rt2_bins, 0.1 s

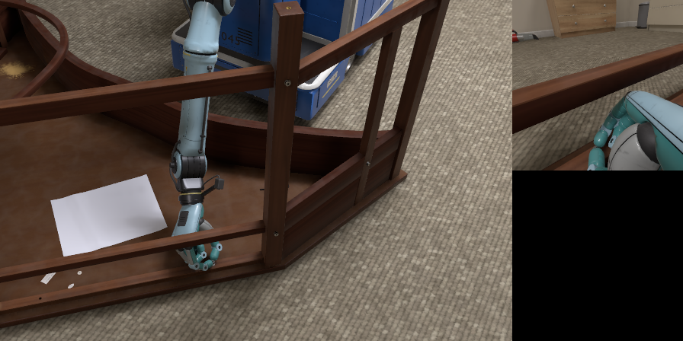R 973 315 45, 2 60 -80, 100 -3 0, 0, tips 21 43 128, 22 66 130, 8 52 87, -12 48 78, -25 47 70. Camera 1666 824 1287, -60 -34 -72, -51 86 2

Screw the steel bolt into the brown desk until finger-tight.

0 128 128 128 128 128 128 255 128 129 128 129 127 128 128 128 128 128 128 127 129 128 128
